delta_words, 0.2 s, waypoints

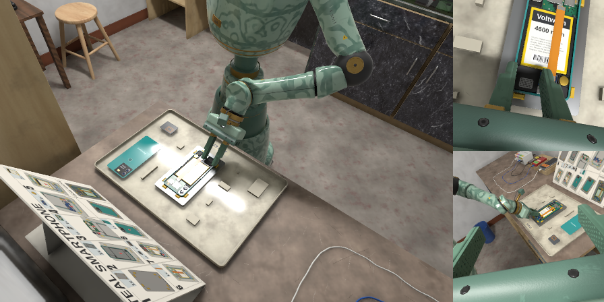R -261 312 959, 45 30 -84, -89 10 -44, 110. L -4 708 564, -39 76 -51, -79 0 61, 28. Camera 748, 5 77 64, 100 -6 0

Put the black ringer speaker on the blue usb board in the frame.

R right 0 L right 2 down 1 tipaway 0 close 4
